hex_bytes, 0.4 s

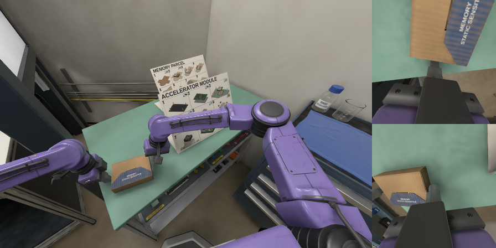R -140 525 301, -24 97 -9, 90 26 35, 0. L -330 545 228, 13 99 5, 36 0 -93, 0. Camera 1426, 0 70 71, 100 0 0

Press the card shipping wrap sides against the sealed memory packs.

7FF80C7FF800800800FF77F38037FA800800800FFF
